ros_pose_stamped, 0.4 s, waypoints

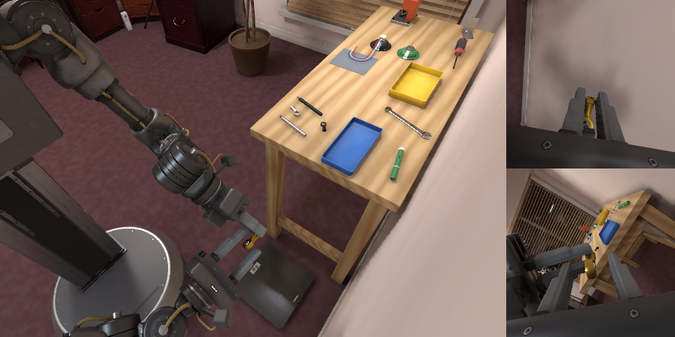R 565 257 108, 8 100 1, 68 -5 -73, 45. L 562 294 115, 68 20 -71, 73 -6 68, 15. Camera 747 85 683, -40 46 -79, 79 61 -5
right_pose: {position: {x: 0.5648, y: 0.2572, z: 0.1076}, orientation: {x: -0.664, y: -0.230, z: -0.288, w: 0.651}}
right_gripper: {position: 0.0449}
left_pose: {position: {x: 0.5622, y: 0.2936, z: 0.1149}, orientation: {x: 0.648, y: 0.659, z: 0.334, w: 0.187}}
left_gripper: {position: 0.0148}

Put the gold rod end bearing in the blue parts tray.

right_pose: {position: {x: 0.5629, y: 0.2332, z: 0.1072}, orientation: {x: -0.661, y: -0.232, z: -0.291, w: 0.651}}
left_pose: {position: {x: 0.5624, y: 0.3203, z: 0.1156}, orientation: {x: 0.645, y: 0.663, z: 0.332, w: 0.185}}
left_gripper: {position: 0.0003}
